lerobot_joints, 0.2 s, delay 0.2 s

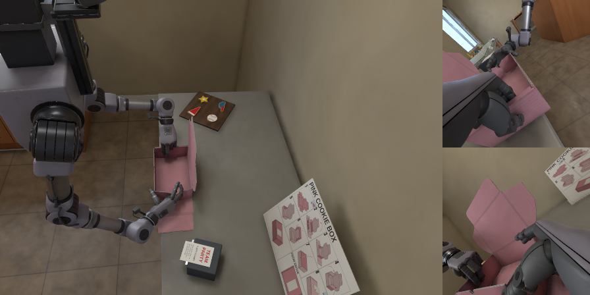R joints -18 -3 59 -54 62 106, 310 -53 74, 16 98 -13, 97 -13 21, 96, tips 13 -19 120, 26 104 125, 5 109 125, -11 40 66, -27 38 60. L joints -2 16 78 -121 85 74, 338 173 47, 1 -11 -99, 10 99 -11, 5, tips 15 -38 123, 21 -57 124, 5 -57 124, -12 -44 55, -28 -41 50. Torso joints 579. Base. Camera 266 -819 1252, 22 61 -76, 97 -24 8
{"right_j1.pos": -18.1, "right_j2.pos": -3.2, "right_j3.pos": 59.1, "right_j4.pos": -54.3, "right_j5.pos": 61.8, "right_j6.pos": 105.7, "right_grip.pos": 100, "right_thumb_x.pos": 13.0, "right_thumb_y.pos": -19.1, "right_thumb_z.pos": 120.1, "right_index_x.pos": 25.7, "right_index_y.pos": 103.7, "right_index_z.pos": 125.0, "right_middle_x.pos": 5.0, "right_middle_y.pos": 108.9, "right_middle_z.pos": 124.9, "right_ring_x.pos": -11.3, "right_ring_y.pos": 40.0, "right_ring_z.pos": 66.3, "right_little_x.pos": -27.0, "right_little_y.pos": 37.6, "right_little_z.pos": 59.5, "left_j1.pos": -2.4, "left_j2.pos": 15.7, "left_j3.pos": 78.3, "left_j4.pos": -120.9, "left_j5.pos": 85.3, "left_j6.pos": 73.7, "left_grip.pos": 5, "left_thumb_x.pos": 15.4, "left_thumb_y.pos": -37.6, "left_thumb_z.pos": 122.5, "left_index_x.pos": 21.4, "left_index_y.pos": -57.2, "left_index_z.pos": 124.1, "left_middle_x.pos": 5.0, "left_middle_y.pos": -57.5, "left_middle_z.pos": 123.5, "left_ring_x.pos": -11.9, "left_ring_y.pos": -43.7, "left_ring_z.pos": 55.1, "left_little_x.pos": -27.9, "left_little_y.pos": -40.8, "left_little_z.pos": 50.5, "t1.pos": 579.0, "forward.pos": 0.0, "left.pos": 0.0, "turn_left.pos": 0.0}

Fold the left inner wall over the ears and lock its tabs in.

{"right_j1.pos": -18.3, "right_j2.pos": -3.2, "right_j3.pos": 59.7, "right_j4.pos": -54.3, "right_j5.pos": 61.5, "right_j6.pos": 106.0, "right_grip.pos": 100, "right_thumb_x.pos": 13.7, "right_thumb_y.pos": -17.6, "right_thumb_z.pos": 120.9, "right_index_x.pos": 26.1, "right_index_y.pos": 105.5, "right_index_z.pos": 124.8, "right_middle_x.pos": 5.0, "right_middle_y.pos": 108.5, "right_middle_z.pos": 125.1, "right_ring_x.pos": -11.3, "right_ring_y.pos": 39.9, "right_ring_z.pos": 66.8, "right_little_x.pos": -27.1, "right_little_y.pos": 37.8, "right_little_z.pos": 60.0, "left_j1.pos": -1.7, "left_j2.pos": 14.9, "left_j3.pos": 74.9, "left_j4.pos": -121.7, "left_j5.pos": 84.2, "left_j6.pos": 72.2, "left_grip.pos": 0, "left_thumb_x.pos": 16.5, "left_thumb_y.pos": -50.2, "left_thumb_z.pos": 118.2, "left_index_x.pos": 21.4, "left_index_y.pos": -52.5, "left_index_z.pos": 122.6, "left_middle_x.pos": 5.0, "left_middle_y.pos": -53.6, "left_middle_z.pos": 122.1, "left_ring_x.pos": -11.8, "left_ring_y.pos": -43.5, "left_ring_z.pos": 55.3, "left_little_x.pos": -27.7, "left_little_y.pos": -40.9, "left_little_z.pos": 50.4, "t1.pos": 577.4, "forward.pos": 0.1, "left.pos": -0.1, "turn_left.pos": 0.0}
